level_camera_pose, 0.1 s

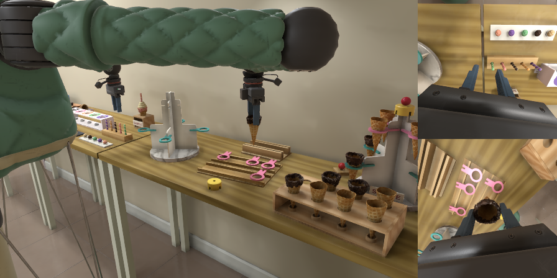R 146 326 1113, 0 100 0, 16 0 -99, 54. L -475 372 1562, 0 100 0, -60 0 80, 39. Base. Camera 555, -1 33 94, 100 4 0
R537581528500600500516500401054 L381593640500600500440500580039 B500500500

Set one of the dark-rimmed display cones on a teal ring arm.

R527579542500600500524500403051 L381593641
